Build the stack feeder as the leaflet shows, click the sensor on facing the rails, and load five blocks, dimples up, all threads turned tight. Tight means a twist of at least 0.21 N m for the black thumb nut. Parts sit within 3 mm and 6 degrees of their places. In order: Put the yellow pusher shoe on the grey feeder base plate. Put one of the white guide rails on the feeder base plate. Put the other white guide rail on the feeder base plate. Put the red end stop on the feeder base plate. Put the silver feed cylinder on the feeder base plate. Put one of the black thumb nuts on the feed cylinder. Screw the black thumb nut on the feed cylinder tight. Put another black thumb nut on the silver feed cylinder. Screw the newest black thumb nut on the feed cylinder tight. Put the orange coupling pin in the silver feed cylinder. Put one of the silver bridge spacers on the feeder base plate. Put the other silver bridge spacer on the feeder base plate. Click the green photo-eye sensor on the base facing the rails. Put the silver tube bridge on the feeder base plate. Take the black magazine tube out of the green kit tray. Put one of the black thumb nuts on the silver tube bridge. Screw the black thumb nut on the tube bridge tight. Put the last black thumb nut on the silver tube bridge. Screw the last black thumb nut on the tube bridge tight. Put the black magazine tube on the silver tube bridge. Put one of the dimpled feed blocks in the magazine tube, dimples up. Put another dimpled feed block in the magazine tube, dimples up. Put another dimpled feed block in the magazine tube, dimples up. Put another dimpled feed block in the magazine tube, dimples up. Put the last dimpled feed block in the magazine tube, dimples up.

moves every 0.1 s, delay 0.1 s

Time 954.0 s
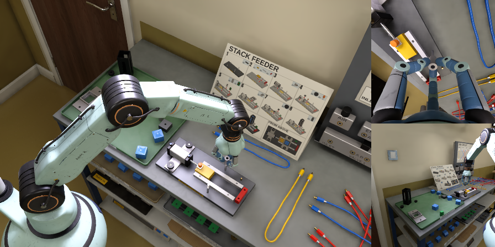C553 R534779418499600501599501488012t500484646i513507646m489506646e461674398

R500505500
R500505500
R500506500t501508497i490492494
R500506500
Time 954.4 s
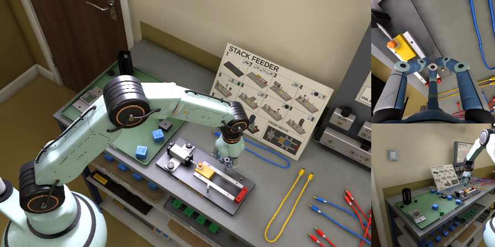C553 R535782418500600501599501488012t500484646i513507646m489506646e462675398

R500506500
R500505500
R500505500
R500505500
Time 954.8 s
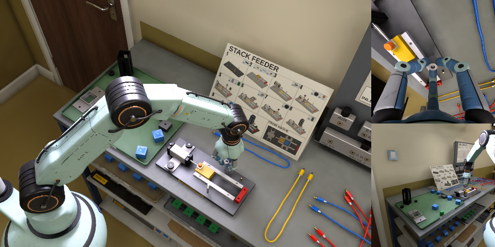C553 R534785418499600501599501488012t500485646i513507646m489506646e463676399

R500506500
R500506500
R500505500
R500505500
